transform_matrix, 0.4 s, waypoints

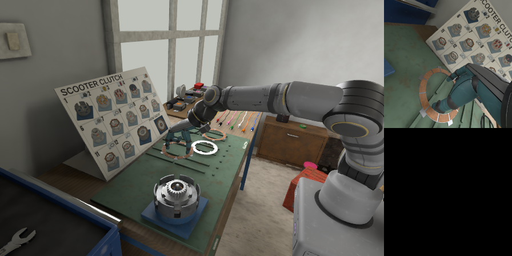R 572 90 900, 0 1 -100, 99 12 1, 39, tips 13 4 106, 13 74 106, 5 37 60. Base. Camera 303 620 1279, 35 -82 -45, -90 -42 7
matrix: -0.121 0.993 0.004 0.572 0.993 0.121 0.011 0.090 0.010 0.006 -1.000 0.900; gripper: 0.039; thumb: 0.013 0.004 0.106; index: 0.013 0.074 0.106; middle: 0.005 0.037 0.060
base: 0.000 0.000 0.000

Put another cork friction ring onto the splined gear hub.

matrix: -0.198 0.980 -0.003 0.517 0.980 0.198 0.020 0.192 0.020 0.001 -1.000 0.924; gripper: 0.047; thumb: 0.013 -0.002 0.105; index: 0.013 0.080 0.106
